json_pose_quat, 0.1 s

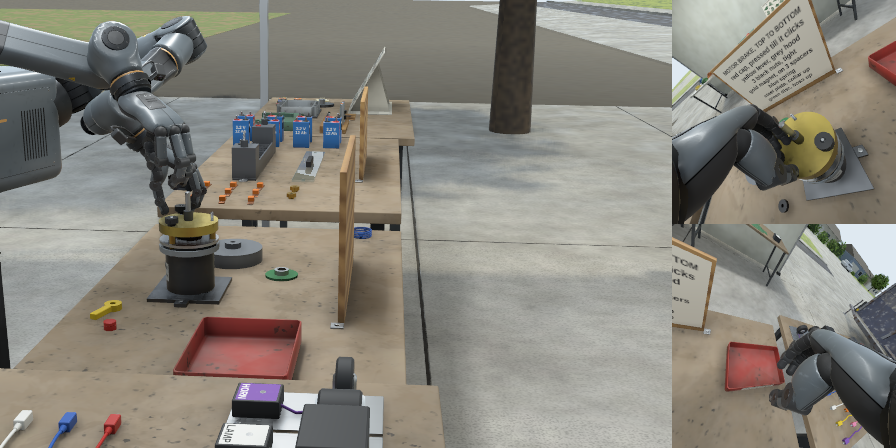R 674 -224 291, 0 0 -100, 97 -25 0, 33, tips 17 22 123, 26 71 125, 6 72 125, -13 41 67. L 521 12 167, 0 0 -100, -80 -60 0, 32, tips 18 -23 123, 26 -71 124, 6 -72 125, -13 -40 67. Base. Camera 1490 -1342 591, -40 87 -27, 91 42 1
{"right": {"position": [0.674, -0.224, 0.291], "rotation": [0.000, 0.792, 0.611, 0.002], "gripper": 0.033, "thumb": [0.017, 0.022, 0.123], "index": [0.026, 0.071, 0.125], "middle": [0.006, 0.072, 0.125], "ring": [-0.013, 0.041, 0.067]}, "left": {"position": [0.521, 0.012, 0.167], "rotation": [0.001, 0.893, -0.450, 0.001], "gripper": 0.032, "thumb": [0.018, -0.023, 0.123], "index": [0.026, -0.071, 0.124], "middle": [0.006, -0.072, 0.125], "ring": [-0.013, -0.040, 0.067]}, "base": [0.000, 0.000, 0.000]}

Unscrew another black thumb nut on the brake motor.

{"right": {"position": [0.672, -0.224, 0.292], "rotation": [0.001, 0.792, 0.611, 0.003], "thumb": [0.017, 0.022, 0.124], "index": [0.025, 0.071, 0.125], "middle": [0.006, 0.071, 0.125], "ring": [-0.013, 0.041, 0.066]}, "left": {"position": [0.504, 0.023, 0.168], "rotation": [0.001, 0.893, -0.450, 0.002], "gripper": 0.031, "thumb": [0.017, -0.023, 0.123], "middle": [0.006, -0.071, 0.124]}}
